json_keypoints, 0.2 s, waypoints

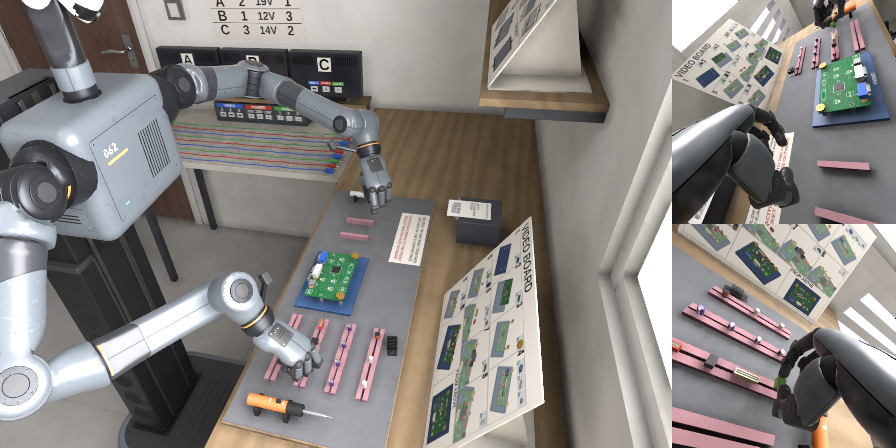R 484 -175 850, 0 0 -100, 98 -21 0, 1, tips 17 32 107, 25 56 110, 6 44 68, -13 40 60. L 537 312 913, 0 0 -100, -55 83 0, 16, tips 17 -23 108, 26 -69 109, 6 -44 75, -13 -40 66. Base. Camera 752 -691 1653, -24 75 -61, 96 26 -6
{"right": {"points": [483.6, -175.6, 970.4, 473.1, -173.1, 850.4, 494.1, -177.6, 850.4], "thumb": [17.4, 32.2, 107.4], "index": [24.7, 56.3, 109.9], "middle": [5.6, 44.1, 67.8], "ring": [-13.3, 40.3, 59.8]}, "left": {"points": [537.4, 312.1, 1033.1, 527.0, 326.7, 913.1, 547.2, 296.4, 913.2], "thumb": [17.2, -23.3, 107.7], "index": [25.9, -68.6, 109.4], "middle": [5.6, -43.8, 74.8], "ring": [-13.1, -40.2, 66.3]}, "base": [0.0, 0.0, 0.000]}

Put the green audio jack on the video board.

{"right": {"points": [476.8, -138.9, 985.3, 466.8, -136.7, 865.3, 486.4, -140.9, 865.3], "thumb": [19.4, 47.8, 99.8], "index": [23.8, 40.3, 99.7], "middle": [5.6, 44.2, 65.5], "ring": [-13.2, 41.3, 57.5]}, "left": {"points": [537.0, 312.6, 1033.1, 526.8, 327.1, 913.1, 546.8, 297.1, 913.2], "thumb": [17.2, -24.0, 107.2], "index": [26.3, -68.9, 109.3], "middle": [5.6, -43.9, 74.1], "ring": [-13.3, -39.9, 66.2]}}
